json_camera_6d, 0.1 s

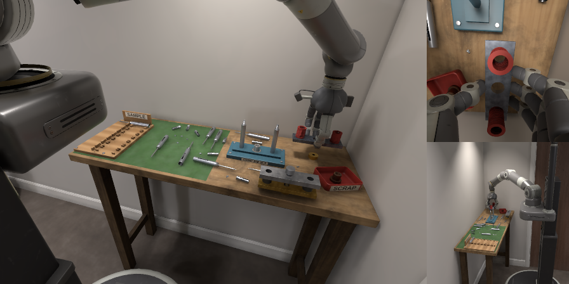R 354 -15 728, -1 86 51, 28 -48 83, 38, tips 0 -31 175, 30 30 178, 0 30 178, -30 30 178. Base. Camera 1254, 2 -86 -51
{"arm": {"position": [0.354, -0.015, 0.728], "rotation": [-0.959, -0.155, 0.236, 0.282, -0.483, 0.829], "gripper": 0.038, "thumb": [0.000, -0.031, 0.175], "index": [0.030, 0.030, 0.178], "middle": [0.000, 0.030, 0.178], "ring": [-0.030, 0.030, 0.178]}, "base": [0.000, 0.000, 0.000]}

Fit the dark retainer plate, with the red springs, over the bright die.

{"arm": {"position": [0.333, -0.057, 0.704], "rotation": [-0.959, -0.157, 0.235, 0.282, -0.481, 0.830], "gripper": 0.023, "thumb": [0.000, -0.005, 0.165], "index": [0.030, 0.015, 0.174], "middle": [0.000, 0.014, 0.174], "ring": [-0.030, 0.014, 0.174]}, "base": [0.000, 0.000, 0.000]}
